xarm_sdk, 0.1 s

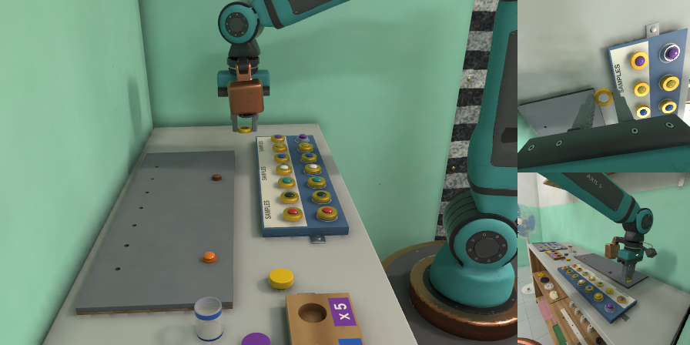R 589 -35 70, 0 0 -100, -98 -18 0, 32. Camera 401 948 414, 14 -90 -42, -99 -15 -2
arm.set_servo_cartesian([589.1, -34.7, 70.5, -179.7, 0.2, -79.5])
arm.set_gripper_position(249)

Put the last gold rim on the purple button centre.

arm.set_servo_cartesian([520.8, -69.4, 69.6, -180.0, 0.0, -79.4])
arm.set_gripper_position(0)
